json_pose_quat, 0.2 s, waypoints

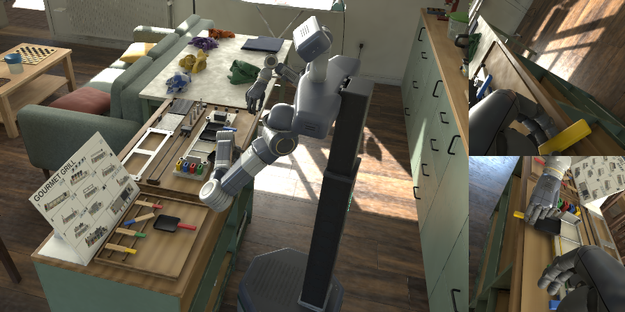R 364 -313 161, 0 0 -100, 26 97 0, 31, tips 14 24 124, 23 69 126, 6 70 125, -10 40 66, -21 39 59. L 366 -28 26, 22 1 -98, 6 100 2, 12, tips 15 -32 124, 25 -60 125, 6 -59 125, -10 -40 59, -21 -40 54. Base. Camera -255 1375 1154, 32 -75 -58, -91 -41 3
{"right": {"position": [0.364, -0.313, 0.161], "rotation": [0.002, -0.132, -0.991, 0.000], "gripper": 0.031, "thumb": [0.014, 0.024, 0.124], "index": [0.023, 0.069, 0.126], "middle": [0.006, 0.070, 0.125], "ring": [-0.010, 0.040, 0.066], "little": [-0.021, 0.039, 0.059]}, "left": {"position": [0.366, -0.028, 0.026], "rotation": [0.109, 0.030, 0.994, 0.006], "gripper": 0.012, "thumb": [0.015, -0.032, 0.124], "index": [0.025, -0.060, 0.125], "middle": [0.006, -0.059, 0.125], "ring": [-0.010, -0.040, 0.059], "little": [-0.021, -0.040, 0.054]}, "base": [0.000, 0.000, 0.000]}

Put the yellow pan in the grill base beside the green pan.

{"right": {"position": [0.364, -0.313, 0.160], "rotation": [0.002, -0.126, -0.992, 0.001], "thumb": [0.015, 0.024, 0.124], "index": [0.023, 0.070, 0.126]}, "left": {"position": [0.366, -0.029, 0.039], "rotation": [0.109, 0.030, 0.994, 0.007], "gripper": 0.000, "thumb": [0.018, -0.062, 0.111], "index": [0.022, -0.046, 0.120], "middle": [0.005, -0.044, 0.118], "ring": [-0.010, -0.041, 0.057], "little": [-0.021, -0.041, 0.052]}, "base": [-0.001, 0.000, 0.000]}
